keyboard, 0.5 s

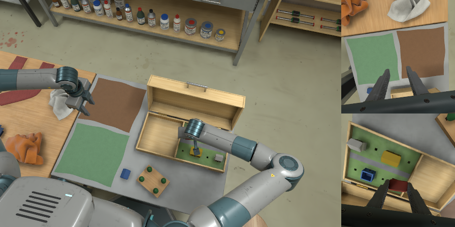R 100 1136 373, 1 98 21, -100 0 3, 51. L -375 1011 470, 0 100 0, 25 0 97, 49. Base. Camera 1265, 0 92 40, 100 0 0

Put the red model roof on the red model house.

R> d1 f31 w29 e8 x5
